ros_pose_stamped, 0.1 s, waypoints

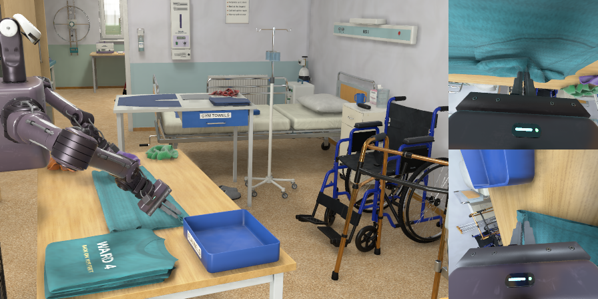R 518 -237 883, 73 0 -68, -68 0 -73, 4. L 427 258 898, 66 0 -75, -1 100 0, 3. Base. Camera 142 -1726 1530, 33 90 -27, 94 -34 0
right_pose: {position: {x: 0.5181, y: -0.2368, z: 0.8826}, orientation: {x: -0.649, y: 0.647, z: -0.283, w: 0.283}}
right_gripper: {position: 0.0042}
left_pose: {position: {x: 0.4272, y: 0.2577, z: 0.8981}, orientation: {x: -0.004, y: 0.936, z: 0.001, w: 0.351}}
left_gripper: {position: 0.0034}
base: {forward: 0.0000, left: 0.0000, turn_left: 0.000}

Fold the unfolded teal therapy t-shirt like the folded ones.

right_pose: {position: {x: 0.5155, y: -0.2366, z: 0.8811}, orientation: {x: -0.646, y: 0.643, z: -0.291, w: 0.292}}
right_gripper: {position: 0.0000}
left_pose: {position: {x: 0.4164, y: 0.2552, z: 0.8920}, orientation: {x: -0.002, y: 0.943, z: 0.000, w: 0.333}}
left_gripper: {position: 0.0054}
base: {forward: 0.0001, left: 0.0001, turn_left: 0.000}
